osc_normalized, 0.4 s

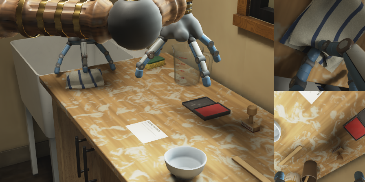R 672 -296 1117, 0 0 -100, 100 1 0, 195, tips 0 -136 159, 138 0 162, 0 138 162, -138 0 162. L 589 293 929, -14 -44 -89, -28 -84 46, 0, tips 0 9 178, 116 0 177, 1 -11 178, -115 0 177. Camera -23 -1371 1635, 41 81 -42, 89 -46 -1

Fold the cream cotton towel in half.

[-0.001, -0.002, 0.000, 0.000, 0.000, 0.000, -1.00, 0.000, 0.000, 0.000, 0.000, 0.000, 0.000, 0.000, 0.000, 0.000, 0.000, 0.000, 0.000, 0.095, -0.132, 0.061, 0.101, -0.030, 0.001, 1.00, 0.000, 0.000, 0.000, 0.000, 0.000, 0.000, 0.000, 0.000, 0.000, 0.000, 0.000, 0.000]
